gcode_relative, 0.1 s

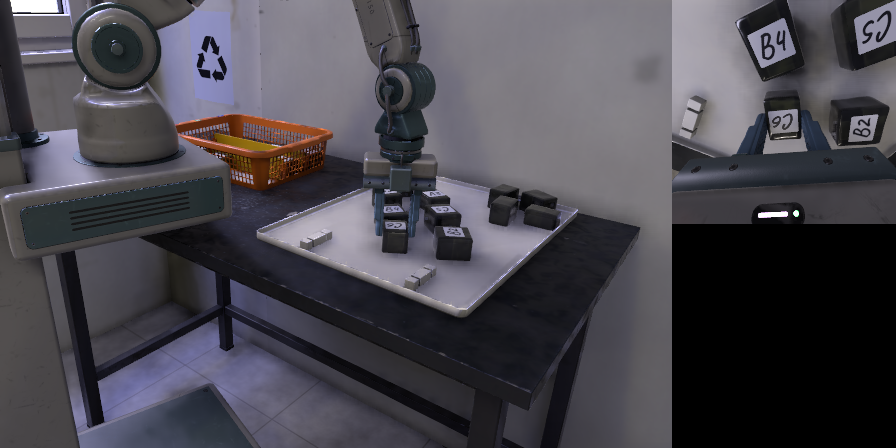R 396 -253 40, 0 0 -100, 78 -63 0, 41. Base. Camera -159 -853 379, 54 75 -38, 82 -58 3

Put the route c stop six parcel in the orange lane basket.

G91 G1 X0.2 Y0.5 Z9.5 A-0.1 B0.0 C0.3 S38.4
